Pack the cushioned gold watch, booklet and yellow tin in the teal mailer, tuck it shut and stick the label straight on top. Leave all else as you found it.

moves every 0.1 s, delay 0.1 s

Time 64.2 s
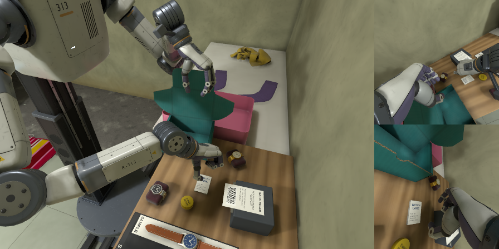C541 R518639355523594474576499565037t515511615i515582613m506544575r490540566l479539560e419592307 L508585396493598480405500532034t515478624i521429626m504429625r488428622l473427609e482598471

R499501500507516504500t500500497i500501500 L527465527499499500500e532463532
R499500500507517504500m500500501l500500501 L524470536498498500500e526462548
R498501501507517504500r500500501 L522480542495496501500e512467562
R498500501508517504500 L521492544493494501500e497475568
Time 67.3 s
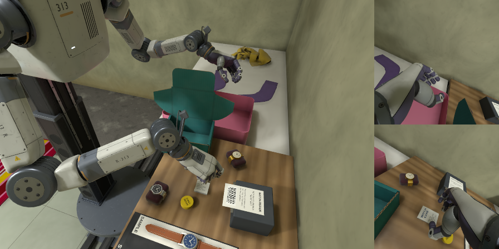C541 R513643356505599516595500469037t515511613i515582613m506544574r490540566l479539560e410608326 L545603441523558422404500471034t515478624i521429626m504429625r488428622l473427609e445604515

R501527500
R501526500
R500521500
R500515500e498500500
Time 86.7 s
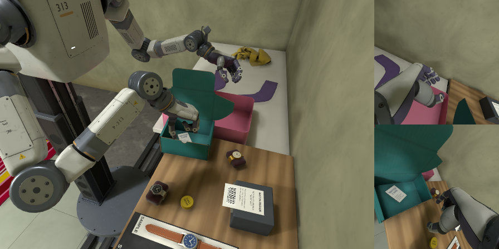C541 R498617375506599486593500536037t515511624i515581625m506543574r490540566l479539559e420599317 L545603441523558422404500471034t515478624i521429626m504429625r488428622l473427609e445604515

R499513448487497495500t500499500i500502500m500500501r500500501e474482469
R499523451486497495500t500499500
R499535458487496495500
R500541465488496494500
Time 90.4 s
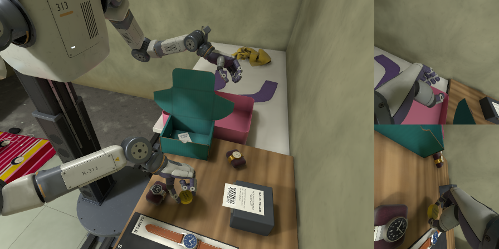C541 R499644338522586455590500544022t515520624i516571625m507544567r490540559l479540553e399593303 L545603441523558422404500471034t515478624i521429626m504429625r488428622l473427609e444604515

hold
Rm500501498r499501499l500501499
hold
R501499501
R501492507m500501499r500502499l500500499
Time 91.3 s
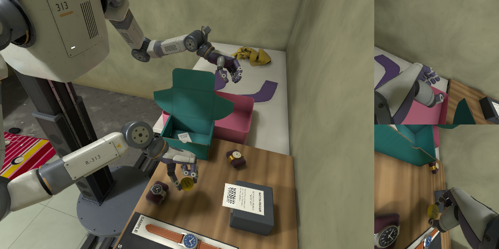C541 R500637344523587456589500546022t515520624i516571625m506545563r490543556l478542551e402593304 L545603441523558422404500471034t515478624i521429626m504429625r488428622l473427609e444604515

R507485547500498500500
R507493550500498500500
R508497551500498500500
R508500551500498500500e527514534
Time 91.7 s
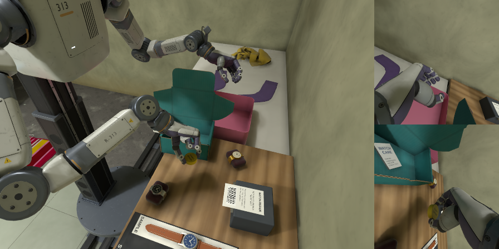C541 R503629362524587456588500548022t515521624i516571625m506545563r490543556l478542551e413599314 L545603441523558422404500471034t515478624i521429626m504429625r488428622l473427609e445604515

R508500551500498500500e526511534
R508500551500498500500
R508500549500497500500
R506500540
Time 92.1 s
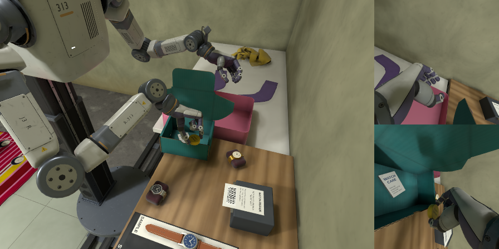C541 R507629386525587457586500551022t515521624i516571625m506545563r490543556l478542551e424605329 L545603441523558422404500471034t515478624i521429626m504429625r488428622l473427609e445604515

R504500530
R502500516
hold
hold
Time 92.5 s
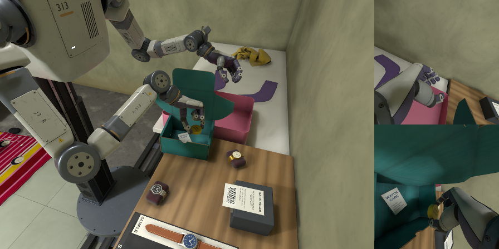C541 R508629397526587457585501552022t515521624i516571625m506545563r490543556l478542551e429606339 L545603441523558422404500471034t515478624i521429626m504429625r488428622l473427609e445604515

hold
R499505500501499499500
R499512500
R499522500
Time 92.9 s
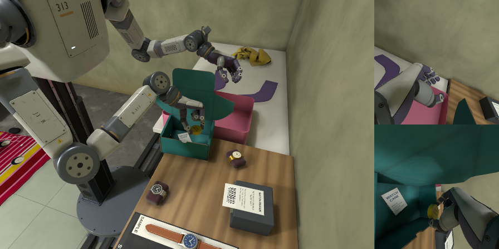C541 R508631397527587458585499553022t515521624i516571625m506545563r490543556l478542551e429607339 L545603441523558422404500471034t515478624i521429626m504429625r488428622l473427609e445604515

R500528500
R500531500
R500532500
R500528499e495502500
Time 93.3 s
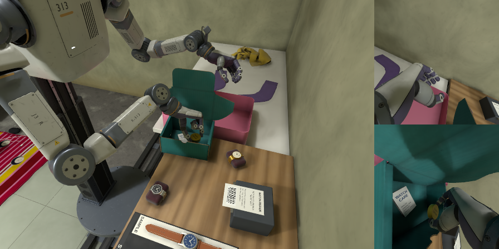C541 R508642397527587458585499553022t515521624i516571625m506545563r490543556l478542551e425608339 L545603441523558422404500471034t515478624i521429626m504429625r488428622l473427609e445604515

R500525500
R500520500
R499516501t501510498i500490498
R500509500t500503500i500497500
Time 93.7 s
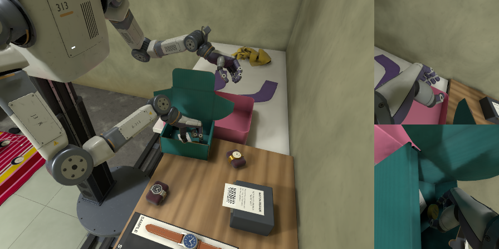C541 R508651397527587458585500553022t515521624i516571625m506545563r490543556l478542551e423609340 L545603441523558422404500471034t515478624i521429626m504429625r488428622l473427609e445604515

R501505500t500499500i500501500
R500503500t500497500i501503500
Rt500495500i501505500
Rt500493500i500508500m500499505r500498504l501499504
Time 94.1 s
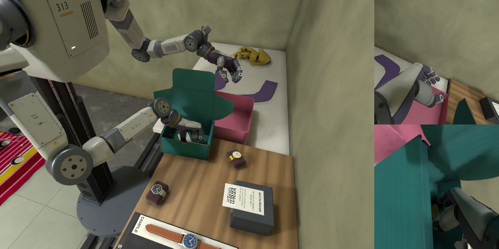C541 R508654397527587458585499553026t515518624i516574625m506545563r490543556l478542551e422610340 L545603441523558422404500471034t515478624i521429626m504429625r488428622l473427609e445604515

Rt500495500i499506500m500498507r500499503l500499503
Rt500498500m500498507r500498507l501498505
Rm500500506r500500504l500499503
Rm500500505r500500504
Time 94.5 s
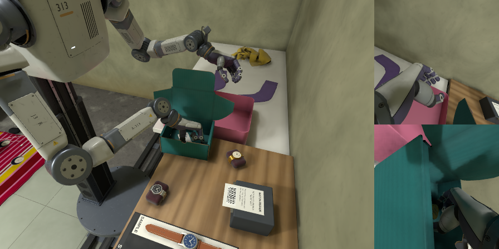C541 R508654397527587458585499553034t515513624i515580625m506543570r490541561l478540555e422610340 L545603441523558422404500471034t515478624i521429626m504429625r488428622l473427609e445604515

Rr500500502l500500502
Rr500500502
Rl501500502
R500499500r500500502
R501495500r500499501l500500501
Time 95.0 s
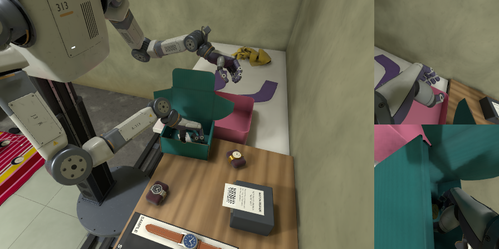C541 R508654397527587458585499553034t515513624i515580625m506543574r490541565l479539558e422610340 L545603441523558422404500471034t515478624i521429626m504429625r488428622l473427609e445604515

R501489500r500499501l500500501
R501479500499500500500
R500469500499501501500
R500460500
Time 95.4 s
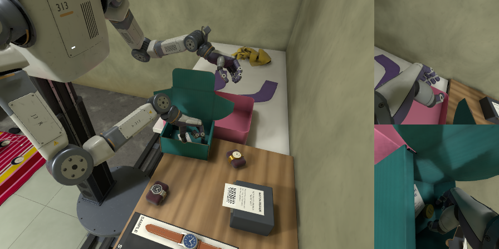C541 R508648397527586457585500553034t515513624i515580625m506543574r490540566l478539559e423609340 L545603441523558422404500471034t515478624i521429626m504429625r488428622l473427609e445604515

R501456500t500494500i500506500e514493496
R504457498502500501500t500493500i500507500e517491496
R510462495504501502500
R518477491509502506500
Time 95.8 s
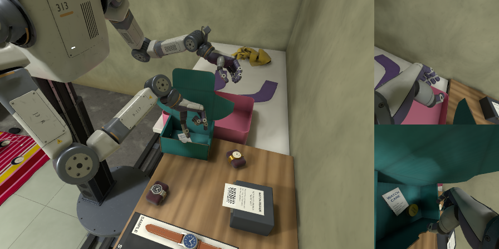C541 R509631396525588459585500552042t514508624i515586625m506543574r490540566l478539559e428607339 L545603441523558422404500471034t515478624i521429626m504429625r488428622l473427609e445604515

R525490488514503509500
R530497485517503509500
R531499484517503509500
R531499484517504509500
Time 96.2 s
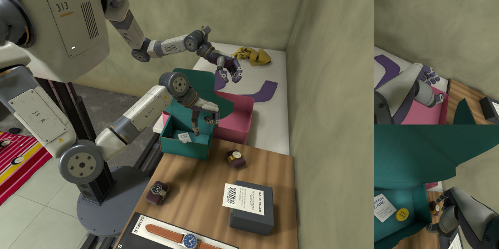C541 R519626392513596476587500549044t514506624i515587625m506543574r490540566l478539559e434603338 L545603441523558422404500471034t515478624i521429626m504429625r488428622l473427609e445604515

R531499485517504508500
R531500484518504508500
R531501484518503508500
R529504484517503508500
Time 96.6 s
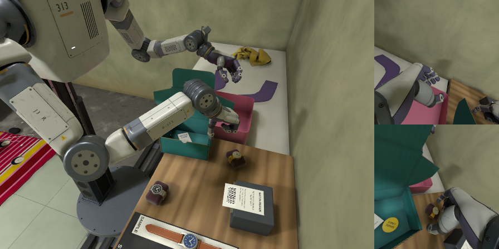C541 R532626386500600501590500544044t514506624i515587625m506543574r490540566l478539559e440599337 L545603441523558422404500471034t515478624i521429626m504429625r488428622l473427609e445604515

R528507485517504508500
R525513486517504508500
R523518488517503507500
R518518490514503506500
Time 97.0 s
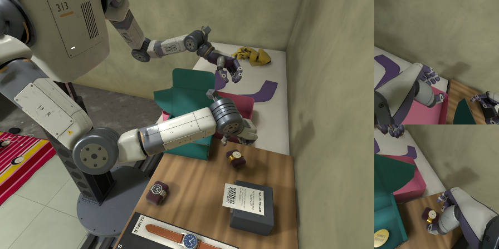C541 R542630381489596525592500540044t514506624i515587625m506543574r490540566l478539559e447594339 L545603441523558422404500471034t515478624i521429626m504429625r488428622l473427609e445604515

R512514493510502504500
R506508496505501502500
R502502499502501500500
hold
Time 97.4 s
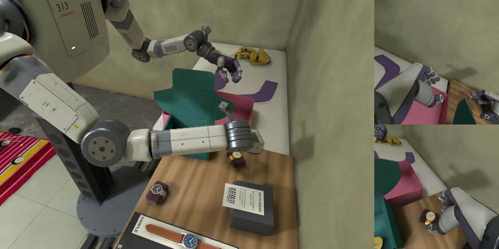C541 R547635379484591538593500538044t514506624i515587625m506543574r490540566l478539559e452591342 L545603441523558422404500471034t515478624i521429626m504429625r488428622l473427609e445604515

hold
hold
hold
R500507500
R500516501
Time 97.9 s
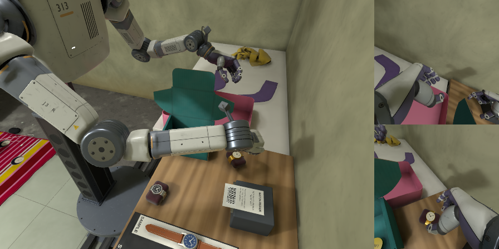C541 R547635379485591538593500537044t514506624i515587625m506543574r490540566l478539559e451591342 L545603441523558422404500471034t515478624i521429626m504429625r488428622l473427609e445604515

R499526502
R499530502
R499528502
R500523501
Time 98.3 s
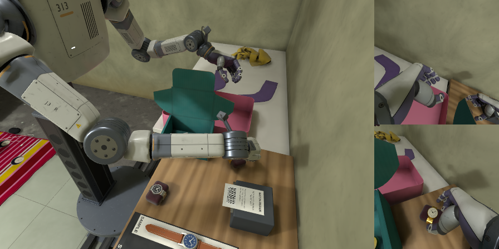C541 R546644380485591538593500537044t514506624i515587625m506543574r490540566l478539559e451592345 L545603441523558422404500471034t515478624i521429626m504429625r488428622l473427609e445604515

R500516500499501500500
R500511500
R500506500
hold
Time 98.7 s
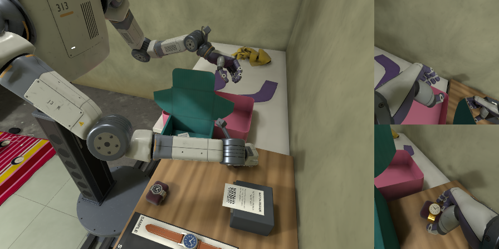C541 R546652380485592537593500537044t514506624i515587625m506543574r490540566l478539559e452592347 L545603441523558422404500471034t515478624i521429626m504429625r488428622l473427609e445604515

hold
R500499500t500507500i500494500
R499499500501500500500t500513500i500488500
R499499500i500488500
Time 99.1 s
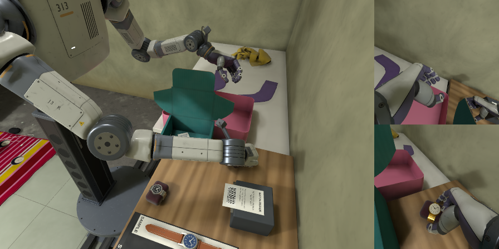C541 R546652380485592537593500537039t514510624i515584625m506543574r490540566l478539559e452592348 L545603441523558422404500471034t515478624i521429626m504429625r488428622l473427609e445604515

Rt501503500i501497500
Rt501508499i501492499m500500497r500500497l501500498
Rt502515498i502486498
Ri501485498m500500497r500500497l501500497
Rt501518497i501482497m500500497r500500497
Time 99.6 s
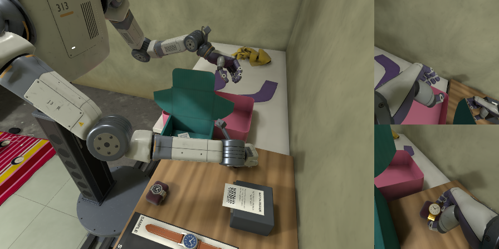C541 R546652380485591538593500537031t515515624i515579625m506543571r490540564l479539557e452592347 L545603441523558422404500471034t515478624i521429626m504429625r488428622l473427609e445604515

R500497500t501518497m500500497r500500497l500500498
R500492500i502482497m500500497r500500497l500500498
R500481500m500500497r500500497l500501498
R500472500
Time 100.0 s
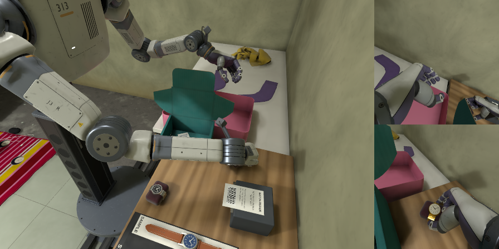C541 R546650380485591538593500537031t515515624i515579625m507543568r490540560l479540555e452592347 L545603441523558422404500471034t515478624i521429626m504429625r488428622l473427609e445604515

R500472500m500500497r500501497l500501498
R500479500
R500489500
R500496500m500501498r500501499l500501498
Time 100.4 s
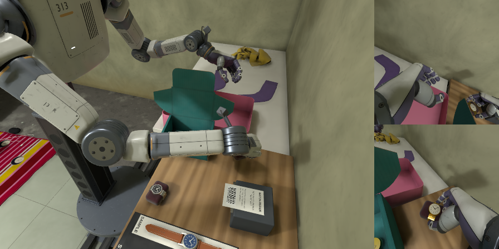C541 R546640380485591538593500536031t515516624i515579625m507544565r490541558l479541553e451592344 L545603441523558422404500471034t515478624i521429626m504429625r488428622l473427609e445604515

hold
hold
R497490502500499500500r499501499
R492479505500498500500
R487466508500498500500
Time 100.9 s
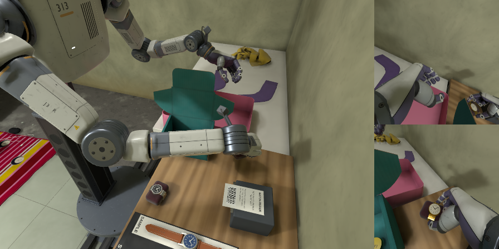C541 R546639380485591538593500537031t515516624i515579625m507544563r490542557l478542551e450592343 L545603441523558422404500471034t515478624i521429626m504429625r488428622l473427609e445604515

R482458510500497500500
R478456513500496500500e492501484
R472461515500496500500e491498478
R465471519500496500500e487500476
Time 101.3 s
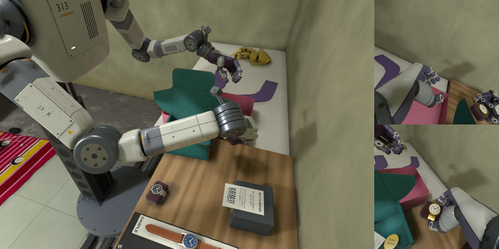C541 R539622385484591537591500541031t515516624i515579625m507544563r490542556l478542551e447594339 L545603441523558422404500471034t515478624i521429626m504429625r488428622l473427609e445604515

R460481523501496501500e484505482
R456491525501496501500
R455497526501496501500
R455503526500496501500
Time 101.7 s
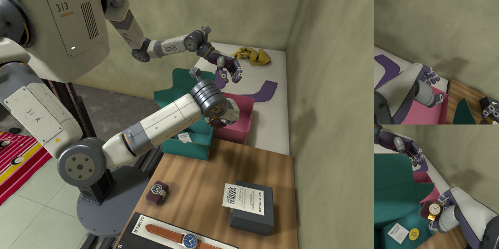C541 R523614393482591536589500545031t515516624i515579625m507544563r490542556l478542551e440596331 L545603441523558422404500471034t515478624i521429626m504429625r488428622l473427609e445604515

R456508525500496500500
R461518522500496500500
R465527520500496501500
R474526515
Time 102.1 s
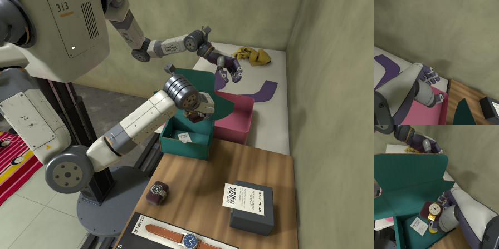C541 R505617404480592535587500550031t515516624i515579625m507544563r490542556l478542551e430603331 L545603441523558422404500471034t515478624i521429626m504429625r488428622l473427609e445604515

R482521511501498500500
R491512505
R497505501500499500500
R500500500
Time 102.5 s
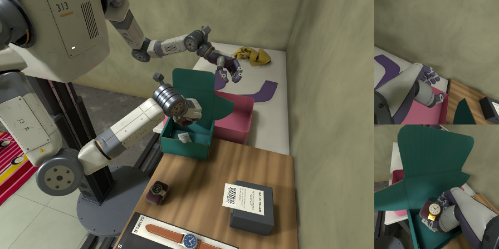C541 R497626408479591535585500553031t515516624i515579625m507544563r490542556l478542551e423607332 L545603441523558422404500471034t515478624i521429626m504429625r488428622l473427609e445604515

hold
hold
R500504500
R499511500500501500500
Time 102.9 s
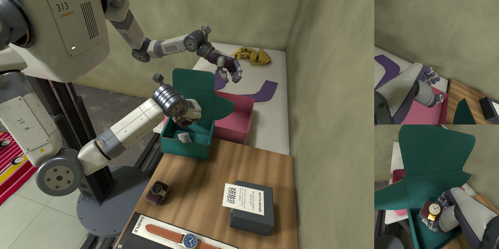C541 R497626408478591535585500553031t515516624i515579625m507544563r490542556l478542551e423607332 L545603441523558422404500471034t515478624i521429626m504429625r488428622l473427609e445604515

R499520500
R499526500
R500529500
R500530500
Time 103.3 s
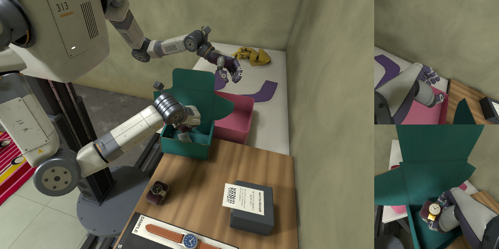C541 R496633408479591535585500552031t515516624i515579625m507544563r490542556l478542551e420608333 L545603441523558422404500471034t515478624i521429626m504429625r488428622l473427609e445604515

R500526500
R500520500
R500516500
R499513500t500513498i501486498r500501500
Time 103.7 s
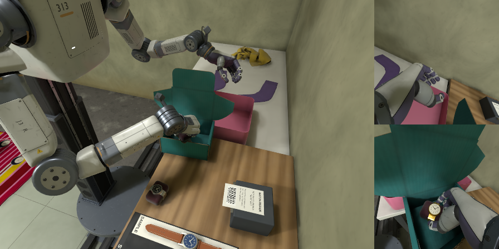C541 R496645408479591535585500552031t515516624i515579625m507544563r490542556l478542551e418609334 L545603441523558422404500471034t515478624i521429626m504429625r488428622l473427609e445604515

R499509500t500505500i500495500r500501500
R500504500t500499500i500501500r500499500
Rt500497500i500503500r500499500
Rt500495500i500505500
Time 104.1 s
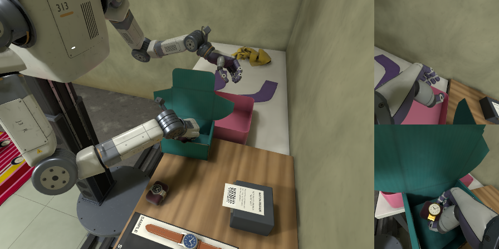C541 R496648408479591535585500552033t514514625i515581626m507544563r490542556l478542551e417610335 L545603441523558422404500471034t515478624i521429626m504429625r488428622l473427609e445604515

Rt501491500i501508500m500499505r500499504l500498504
R500500500t501494500i500505500m500500506l500499503
Rm500500506r500499507l501498506
Rm500500506l501499503
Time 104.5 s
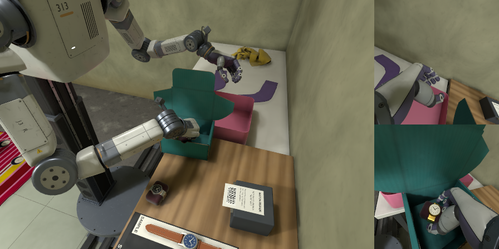C541 R496648408479591535585500552044t515506625i515587626m507544568r490541560l478540554e417610335 L545603441523558422404500471034t515478624i521429626m504429625r488428622l473427609e445604515

Rm500499505r500500504l500500502
Rr500500502l500500502
Rm500500502r500500502
Rl501499502
Rr500500501
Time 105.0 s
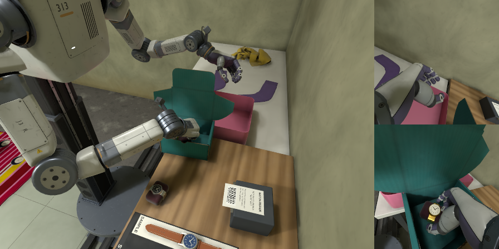C541 R496648408479591535585500552044t515506624i515587625m507543573r490540565l478539557e417610335 L545603441523558422404500471034t515478624i521429626m504429625r488428622l473427609e445604515

R500496500l500500501
R500491500
R500484499
R500478500
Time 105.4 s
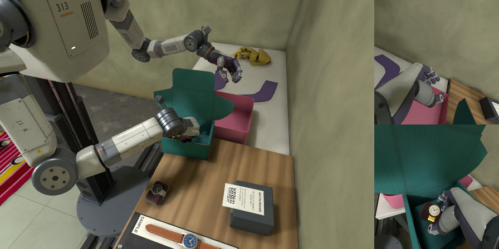C541 R496646408479591535585500552044t515506624i515587625m507543574r490540566l478539559e417610335 L545603441523558422404500471034t515478624i521429626m504429625r488428622l473427609e445604515

R500470500
R500464500
R500461500
R500463500
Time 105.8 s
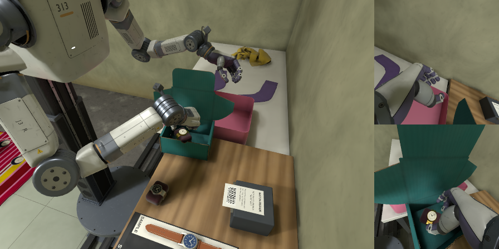C541 R496633408479591535585500552044t515506624i515587625m507543574r490540566l478539559e420608333 L545603441523558422404500471034t515478624i521429626m504429625r488428622l473427609e445604515

R500470500
R501477500
R500488500
R500495500
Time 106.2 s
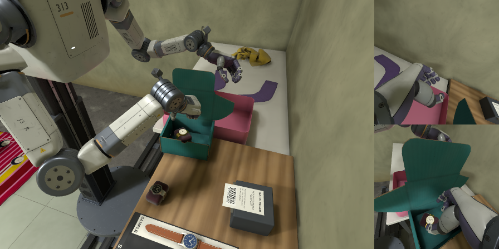C541 R496621408479591535585500552044t515506624i515587625m507543574r490540566l478539559e424606332 L545603441523558422404500471034t515478624i521429626m504429625r488428622l473427609e445604515

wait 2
Ri500501500m500500501
Rt500496501i501506501m499501512r500500503l501500501
Rt500489500i504512500m498511532r499501525l501498515
Rt500485499i505512500m498539546r497526550l499509538
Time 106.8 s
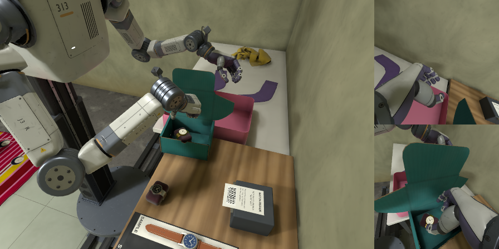C541 R496621408479591535585500552046t515505625i515590626m506543577r490540566l478539559e424606331 L545603441523558422404500471034t515478624i521429626m504429625r488428622l473427609e445604515

Rt500486498i505512498m498559537r497553551l493542546
Rm499551517r498563528l492562528
Rm500524502r500536507
Rm500509499r501517498l499525495
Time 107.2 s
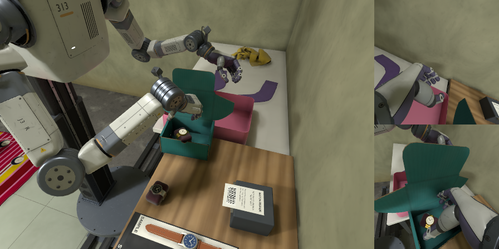C541 R496621408479591535585500552096t515488623i521605624m504597626r487587624l473576610e424606332 L545603441523558422404500471034t515478624i521429626m504429625r488428622l473427609e445604515

Rr500508499l501509496
R499501499499498500500t500512501i500488501m500488500r500492499l501486504
R498501496499494499500t500516501m500488500r500490499l501491504
R496502492498490498500t500515501i500487500m500488500r500490499l500490503
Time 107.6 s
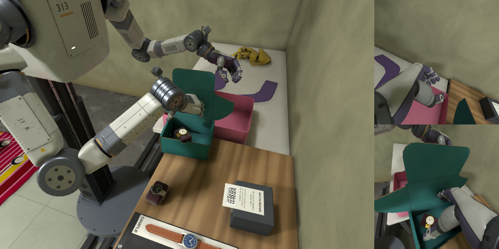C541 R496621408478591534585500553096t515490624i521603625m504603625r487603622l472598606e425606331 L545603441523558422404500471034t515478624i521429626m504429625r488428622l473427609e445604515

R494503489497486497500t500512500i500489500m500488500r500489500l500490500
R493504487496483497500t500514500i500488500m500488500r500488500
R493505486496481497500t500513500i500488500m500488500r500488500
R493505486497481497500t500511500i500488500m500488500r500488500
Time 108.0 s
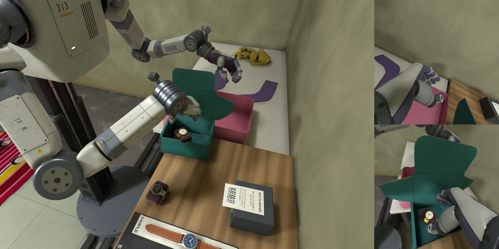C541 R494622405477593528576500565065t515507624i521587625m504587625r488588622l473582611e426603327 L545603441523558422404500471034t515478624i521429626m504429625r488428622l473427609e445604515

R492504487497482497500t500501500i500499500m500499500r500494500
R492504486497482496500t500506499i500497499m500498499r500494500l500497500
R492504486498482496500t500503500i500496500m500496500l500496500
R491504486498482496500i500495500m500495500
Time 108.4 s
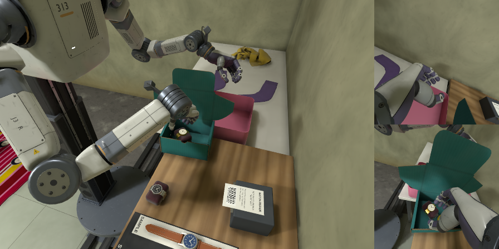C541 R491624398476596515553500585045t515518624i521578625m504578625r488575622l473578609e428599322 L545603441523558422404500471034t515478624i521429626m504429625r488428622l473427609e445604515

R492504486498482496500t500499500i500501500m500501500
R492504488498484496500t500507499i500497500m500499500
R494503491499487497500t500499500i500501500m501500500
R496502494499492498500t500505499i500496500m500497500
